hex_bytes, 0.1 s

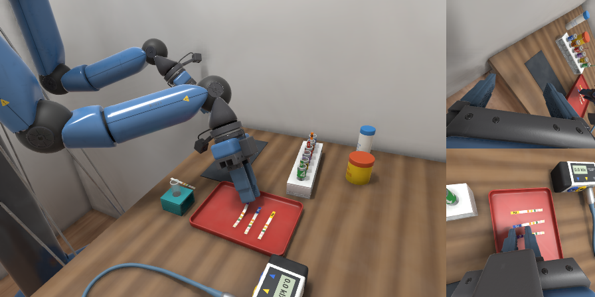R 30 388 455, 29 84 -46, -45 -31 -84, 18. L -74 336 811, 63 75 -21, 19 -41 -89, 94. Camera 1227, -3 51 86, 100 7 0

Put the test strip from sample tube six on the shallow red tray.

800800800800800800CE8800800800800800800000
